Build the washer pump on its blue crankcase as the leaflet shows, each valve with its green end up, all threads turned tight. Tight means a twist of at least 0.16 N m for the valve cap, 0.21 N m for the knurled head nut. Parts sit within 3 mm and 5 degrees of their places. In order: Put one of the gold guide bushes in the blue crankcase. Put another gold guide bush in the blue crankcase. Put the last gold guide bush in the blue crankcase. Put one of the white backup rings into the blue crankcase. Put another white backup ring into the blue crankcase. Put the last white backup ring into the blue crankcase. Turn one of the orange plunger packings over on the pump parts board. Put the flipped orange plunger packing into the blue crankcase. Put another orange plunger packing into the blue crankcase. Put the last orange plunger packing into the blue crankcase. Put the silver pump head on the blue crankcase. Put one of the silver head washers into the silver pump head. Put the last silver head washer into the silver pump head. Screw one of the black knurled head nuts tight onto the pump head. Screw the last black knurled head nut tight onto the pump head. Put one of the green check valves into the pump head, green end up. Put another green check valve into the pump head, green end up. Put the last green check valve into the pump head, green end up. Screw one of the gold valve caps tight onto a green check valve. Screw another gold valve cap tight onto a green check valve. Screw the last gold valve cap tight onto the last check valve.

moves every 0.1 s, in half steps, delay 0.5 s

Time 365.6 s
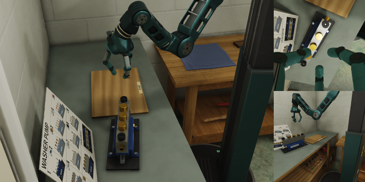C535 R483653500501600500600499496039t500472652i524514652m476514652e541639528

R518524519500524500500
R524532524500530500500
R527536527500534500500
R527536527500538500500
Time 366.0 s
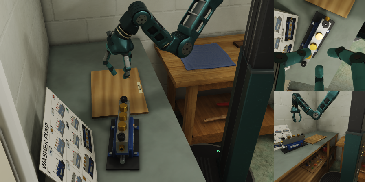C535 R483654501501600500600499495039t500472652i524514652m476514652e541640528

R527538527501538502500
R527538527501538502500
R528538529500538500500
R526538530500538500500
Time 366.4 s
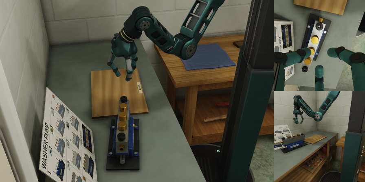C535 R488660505500600500596499474039t500472652i524514652m476514652e547644531

R526538530498538504500
R525536529496536508500
R527536527495534509500
R527536527493534511500
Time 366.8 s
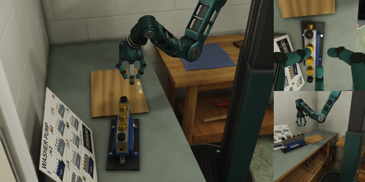C535 R495670512499600499583500444039t500472652i524514652m476514652e553648535

R527536527492534512500
R525538526492534512500
R525544529492536512500
R524548530490536510500
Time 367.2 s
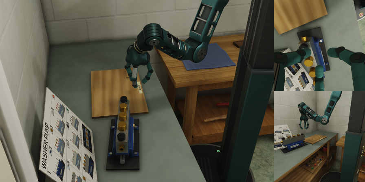C535 R499677518494600497567502426039t500472652i524514652m476514652e561652540

R524554530491536505500
R525558529493536501500
R527558527493536498500
R527562525496536495500
